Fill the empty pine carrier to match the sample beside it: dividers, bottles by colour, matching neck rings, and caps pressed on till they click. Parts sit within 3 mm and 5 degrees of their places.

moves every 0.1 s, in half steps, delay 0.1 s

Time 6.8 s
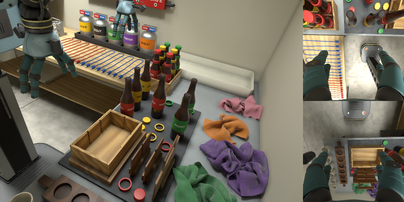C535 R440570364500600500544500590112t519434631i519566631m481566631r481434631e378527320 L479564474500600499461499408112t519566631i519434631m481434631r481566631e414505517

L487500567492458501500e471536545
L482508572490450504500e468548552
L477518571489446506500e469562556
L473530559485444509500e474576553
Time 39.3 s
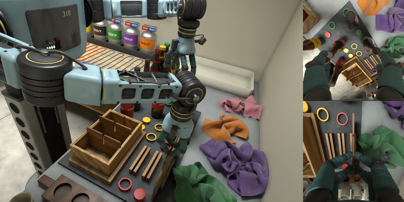C535 R530612348500600500590500457000t519493630i519507631m481507631r481492630e454548333 L535577411500600500545500411112t519566631i519434631m481434631r481566631e511537482

R487414504e496456487
R477388508e486444478
R451380520e473436458
R423390535
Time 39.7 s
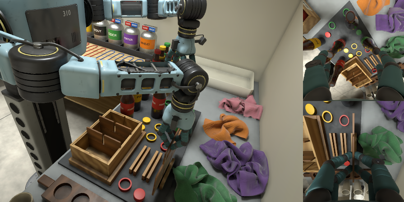C535 R528599348500600500590499457000t519493630i519507631m481507631r481492630e452541329 L536577411500600500545500411112t519566631i519434631m481434631r481566631e511537482

R396410548
R377432555
R366450559
R363462563
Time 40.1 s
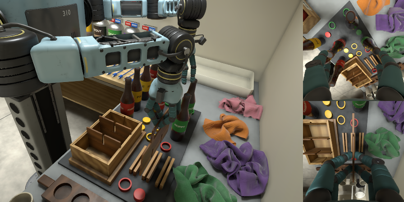C535 R514586356501600499590499457000t519493630i519507631m481507631r481492630e444535318 L535577411500600500545500411112t519566631i519434631m481434631r481566631e511537482

R359470564e452484455
R359476566e457486463
R363484563e463484470
R370492560t500524486r500535473
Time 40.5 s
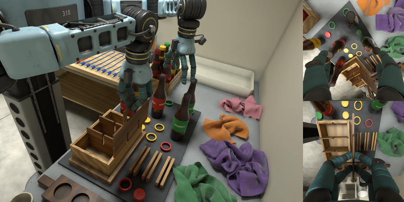C535 R493581365501600499590498457000t519493630i519507631m481507631r481492630e437532312 L535577411500600500545500411112t519566631i519434631m481434631r481566631e511537482

R398506547
R430518532
R461520519
hold
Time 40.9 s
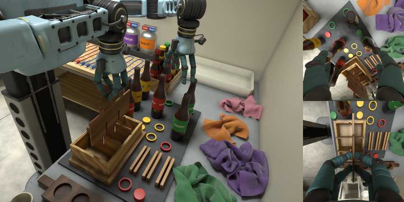C535 R478582372501600499590499457000t519493630i519507631m481507631r481492630e435532310 L535577411500600500545500411112t519566631i519434631m481434631r481566631e511537481

hold
hold
hold
hold
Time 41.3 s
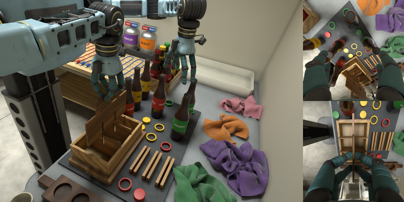C535 R477583373500600500590500457000t519493630i519507631m481507631r481492630e435533309 L535577411500600500545500411112t519566631i519434631m481434631r481566631e511537481

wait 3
R500500500
hold
hold
R498498500
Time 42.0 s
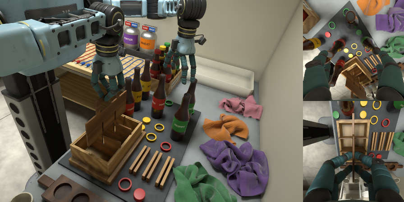C535 R477584373500600500590500457000t519493630i519507631m481507631r481492630e435533310 L535577411500600500545500411112t519566631i519434631m481434631r481566631e511537481

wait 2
R496500501499498496500
R496502501497498494500r500535472
R496504501
R496506501
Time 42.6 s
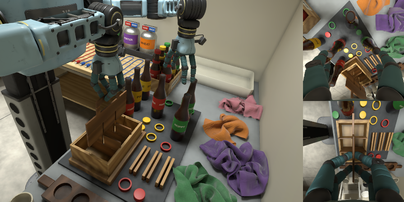C535 R477584373502600499591498458000t519493630i519507631m481507631r481492630e434533309 L535577411500600500545500411112t519566631i519434631m481434631r481566631e511537481

R496510503
R496516501500498500500
R498522500
R498526500
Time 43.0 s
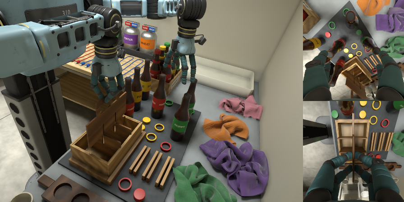C535 R477586373502600499591498458000t519493630i519507631m481507631r481492630e435534309 L535577411500600500545500411112t519566631i519434631m481434631r481566631e511537481

R498524500
R496520501
R498514500
hold
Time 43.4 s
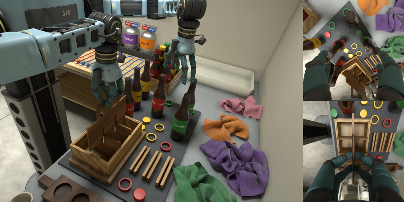C535 R477590373502600499591498459000t519493630i519507631m481507631r481492630e435535309 L535577411500600500545500411112t519566631i519434631m481434631r481566631e511537481

R498504500
hold
hold
hold
R496498501
